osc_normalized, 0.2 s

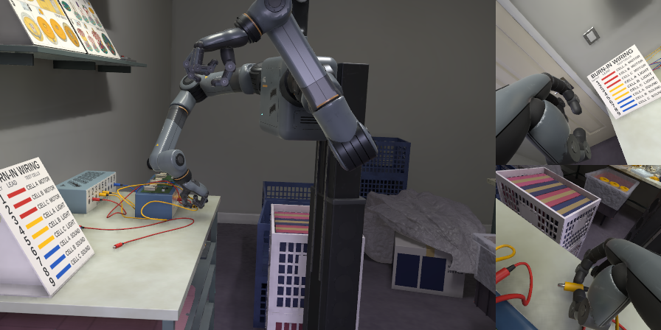R 324 -259 851, 9 -32 -94, -100 -3 -9, 0, tips 17 34 107, 25 56 109, 6 45 64, -14 43 57. L 393 440 1298, 20 -2 -98, -97 11 -20, 10, tips 18 -28 107, 26 -65 109, 6 -44 75, -13 -40 67. Base. Camera 550 1567 1307, -22 -96 -16, -98 22 4

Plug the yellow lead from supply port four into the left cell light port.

[-0.018, -0.027, 0.070, 0.004, -0.023, 0.308, 1.00, 0.000, 0.000, 0.000, 0.000, -0.006, -0.004, 0.000, 0.000, 0.000, 0.000, 0.000, 0.000, 0.000, 0.000, 0.000, 0.000, 0.000, 0.000, 0.79, 0.000, 0.000, 0.000, 0.000, 0.000, 0.000, 0.000, 0.000, 0.000, 0.000, 0.000, 0.000, 0.000, 0.000, 0.000]
